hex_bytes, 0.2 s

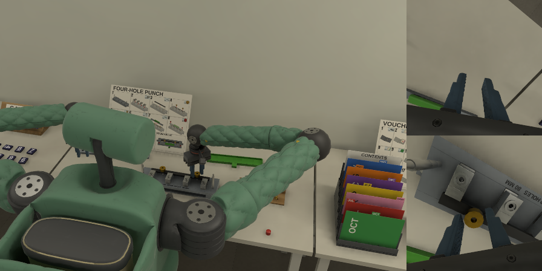R -6 1221 1407, 0 100 0, -88 0 -48, 34. L -498 1124 1412, 1 100 0, -99 1 -13, 26. Base. Camera 1296, 1 59 81, 100 -2 0

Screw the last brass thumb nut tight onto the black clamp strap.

7FE805806800800800FFF8027FC7FE800800800C49800800800
